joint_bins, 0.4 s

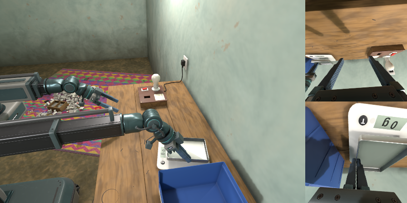R joints -3 175 175 -11 -55 19, 939 -168 61, 58 -14 -80, 22 97 0, 2. L joints 1 2 10 0 -37 0, 652 183 108, 79 1 -61, -2 100 -1, 80. Torso joints 485. Camera 744 -591 648, 11 82 -57, 99 -14 -2

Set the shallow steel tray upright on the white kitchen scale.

128 130 130 127 128 129 1 128 128 128 128 128 128 255 128
